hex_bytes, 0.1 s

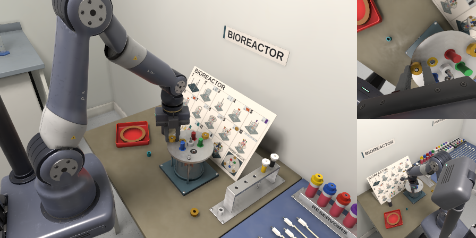R -10 616 703, 0 100 0, 99 0 11, 25. Base. Camera 772, 1 60 80, 100 -2 0

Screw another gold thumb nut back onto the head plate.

80080080080080AA97FFF800800800
